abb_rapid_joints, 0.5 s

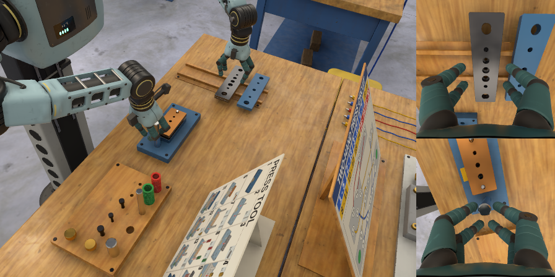R joints 98 44 -108 115 -85 64 -98, 415 -93 101, -1 22 -98, 97 -24 -6, 24, tips 19 -21 130, 19 20 130, -19 12 129, -19 -11 129. L joints 96 57 -113 91 -87 72 34, 502 315 65, 0 0 -100, 100 1 0, 67, tips 19 41 131, 19 -41 131, -19 -41 131, -19 41 131. Torso joints 743. Camera 791 -629 803, -24 62 -74, 90 43 7
T_ROB_R: MoveAbsJ [97.7,44.4,-108.3,115.0,-85.3,64.1,-98.0], vmax, fine, tool0;
T_ROB_R: g_MoveTo 24.3;
T_ROB_R: Set_thumb [18.6,-20.6,130.3];
T_ROB_R: Set_index [18.6,19.9,130.4];
T_ROB_R: Set_middle [-18.6,12.0,129.0];
T_ROB_R: Set_ring [-18.6,-10.6,129.3];
T_ROB_L: MoveAbsJ [96.1,56.6,-112.8,91.4,-87.1,72.3,34.1], vmax, fine, tool0;
T_ROB_L: g_MoveTo 66.6;
T_ROB_L: Set_thumb [18.6,41.4,130.6];
T_ROB_L: Set_index [18.6,-41.4,130.9];
T_ROB_L: Set_middle [-18.6,-41.3,131.0];
T_ROB_L: Set_ring [-18.6,41.2,130.9];
Set_torso [742.9];

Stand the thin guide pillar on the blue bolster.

T_ROB_R: MoveAbsJ [103.2,49.5,-105.4,114.3,-79.4,72.6,-103.8], vmax, fine, tool0;
T_ROB_R: g_MoveTo 29.3;
T_ROB_R: Set_thumb [18.6,-22.6,131.2];
T_ROB_R: Set_index [18.6,22.9,131.4];
T_ROB_R: Set_middle [-18.6,22.3,130.3];
T_ROB_R: Set_ring [-18.6,-21.1,130.1];
T_ROB_L: g_MoveTo 67.2;
T_ROB_L: Set_thumb [18.6,42.2,130.5];
T_ROB_L: Set_index [18.6,-41.7,130.9];
T_ROB_L: Set_middle [-18.6,-41.7,131.0];
T_ROB_L: Set_ring [-18.6,41.4,130.9];
